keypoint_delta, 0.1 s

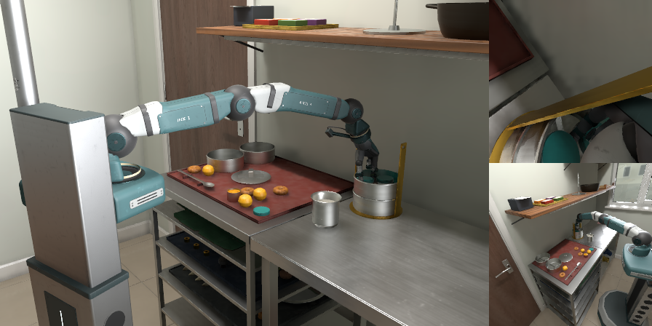R 382 537 1424, -3 95 -30, 75 22 63, 30, tips 15 16 124, 15 77 125, 7 45 63. Base. Camera 636, -1 32 95, 100 2 0

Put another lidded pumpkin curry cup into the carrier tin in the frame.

R500502500512504510489498491t501513498i501486498m500500500 B500500500
